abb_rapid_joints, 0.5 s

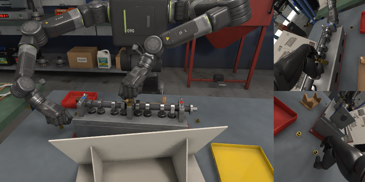R joints 72 55 -101 72 131 -57 -94, 451 -311 20, 0 0 -100, 0 100 0, 23, tips 16 21 106, 17 73 108, 7 43 74, -10 40 66, -22 39 59. L joints 102 29 -117 115 57 -41 58, 417 9 158, -1 1 -100, -69 72 1, 9, tips 18 -30 107, 18 -65 108, 6 -44 74, -10 -40 66, -22 -39 59. Torso joints 345. Base. Camera 1079 128 582, -86 -13 -50, -13 99 -2
T_ROB_R: MoveAbsJ [72.4,55.1,-101.2,71.9,130.9,-57.1,-94.5], vmax, fine, tool0;
T_ROB_R: g_MoveTo 22.6;
T_ROB_R: Set_thumb [16.3,20.7,106.1];
T_ROB_R: Set_index [16.7,73.5,108.0];
T_ROB_R: Set_middle [6.7,43.2,73.7];
T_ROB_R: Set_ring [-10.1,40.3,65.9];
T_ROB_R: Set_little [-21.6,39.4,59.2];
T_ROB_L: MoveAbsJ [102.1,29.2,-117.1,115.0,57.3,-41.0,57.8], vmax, fine, tool0;
T_ROB_L: g_MoveTo 9.0;
T_ROB_L: Set_thumb [17.6,-30.1,106.5];
T_ROB_L: Set_index [17.8,-64.5,107.7];
T_ROB_L: Set_middle [6.2,-43.7,74.1];
T_ROB_L: Set_ring [-9.8,-39.8,66.0];
T_ROB_L: Set_little [-21.7,-39.5,59.5];
Set_torso [345.1];
Set_base [0.0,0.0,0.0];

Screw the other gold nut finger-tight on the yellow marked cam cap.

T_ROB_R: MoveAbsJ [71.9,54.7,-101.2,71.2,131.1,-57.0,-95.0], vmax, fine, tool0;
T_ROB_R: g_MoveTo 22.8;
T_ROB_R: Set_thumb [16.2,20.7,106.0];
T_ROB_R: Set_middle [6.7,43.2,73.8];
T_ROB_R: Set_ring [-10.1,40.3,66.1];
T_ROB_R: Set_little [-20.8,39.5,59.3];
T_ROB_L: MoveAbsJ [92.7,13.9,-106.4,112.3,53.0,-92.9,120.9], vmax, fine, tool0;
T_ROB_L: g_MoveTo 9.3;
T_ROB_L: Set_thumb [17.6,-30.0,106.6];
T_ROB_L: Set_index [17.8,-64.1,107.3];
T_ROB_L: Set_middle [6.2,-43.8,74.7];
T_ROB_L: Set_ring [-9.8,-39.7,66.0];
T_ROB_L: Set_little [-21.5,-39.5,59.6];
Set_torso [348.6];
Set_base [0.1,0.0,0.0];
